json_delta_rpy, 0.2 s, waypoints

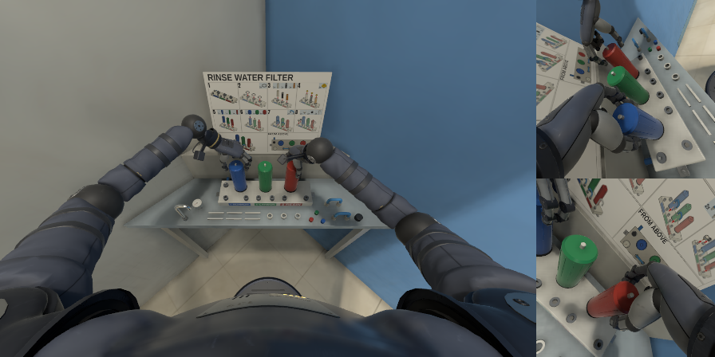R 566 -104 177, -1 -1 -100, 96 27 -1, 64, tips 16 6 124, 24 86 126, 7 86 126, -10 40 62, -22 40 55. L 567 126 178, -1 1 -100, -10 99 1, 64, tips 16 -7 125, 24 -86 126, 6 -85 126, -10 -40 61, -22 -40 55. Base. Head 0 55. Camera 121 0 736, 57 0 -82, 0 -100 0

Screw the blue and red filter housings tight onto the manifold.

{"right": {"position": {"x": 0.4, "y": 0.4, "z": 0.3}, "rotation": {"roll": 0.5, "pitch": -0.1, "yaw": 25.2}, "thumb": {"thumb_x": -0.3, "thumb_y": 0.6, "thumb_z": 0.0}, "index": {"index_x": 0.0, "index_y": 0.3, "index_z": 0.0}, "middle": {"middle_x": 0.0, "middle_y": 0.3, "middle_z": 0.0}, "ring": {"ring_x": -0.1, "ring_y": 0.1, "ring_z": 1.8}, "little": {"little_x": 0.9, "little_y": -2.1, "little_z": 2.7}}, "left": {"position": {"x": 0.4, "y": -2.3, "z": 0.0}, "rotation": {"roll": -0.6, "pitch": -0.4, "yaw": 24.6}, "thumb": {"thumb_x": -0.2, "thumb_y": -0.4, "thumb_z": 0.0}, "index": {"index_x": -0.5, "index_y": 0.2, "index_z": 0.1}, "middle": {"middle_x": 0.0, "middle_y": -0.3, "middle_z": 0.0}, "ring": {"ring_x": 0.0, "ring_y": 0.0, "ring_z": 2.0}, "little": {"little_x": 0.9, "little_y": 0.6, "little_z": 3.5}}}
